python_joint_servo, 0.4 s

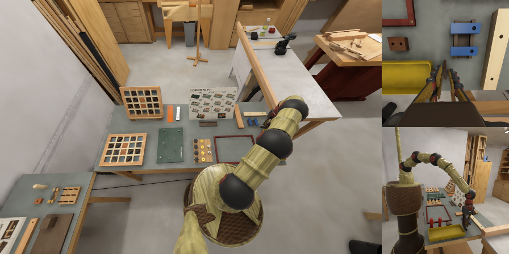R joints 54 62 23 49 0 46 -136, 472 -618 893, 0 0 -100, 99 -15 0, 17. Torso joints 416. Base. Camera 43 166 1892, 48 -10 -87, -22 -98 0
arm.servo_j([0.950, 1.087, 0.393, 0.851, 0.001, 0.804, -2.370])
arm.gripper.move(0.017)
torso.move(0.416)
base.move(0.000, 0.000, 0.000)

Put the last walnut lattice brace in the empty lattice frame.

arm.servo_j([0.951, 1.103, 0.394, 0.843, 0.000, 0.793, -2.370])
